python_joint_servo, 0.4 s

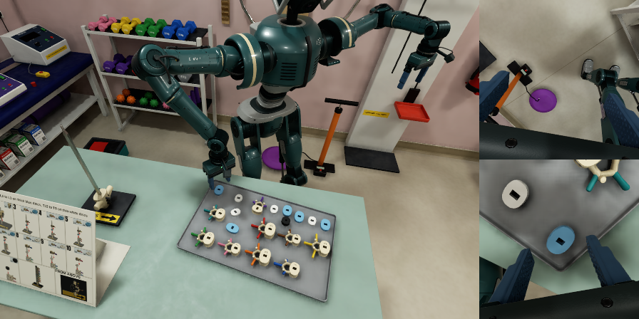R joints -15 107 -36 131 -116 41 44, 223 -395 73, 0 0 -100, 10 -100 0, 62. L joints 61 105 -50 117 102 -96 16, 294 469 313, 1 0 -100, 0 -100 0, 110. Torso joints 444. Base. Camera 820 -665 840, -61 36 -70, 49 87 2
right.servo_j([-0.267, 1.870, -0.627, 2.294, -2.022, 0.717, 0.775])
right.gripper.move(0.062)
left.servo_j([1.067, 1.826, -0.879, 2.051, 1.773, -1.683, 0.284])
left.gripper.move(0.110)
torso.move(0.444)
base.move(0.000, 0.000, 0.000)

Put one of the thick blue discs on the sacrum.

right.servo_j([-0.259, 1.882, -0.665, 2.281, -2.040, 0.639, 0.748])
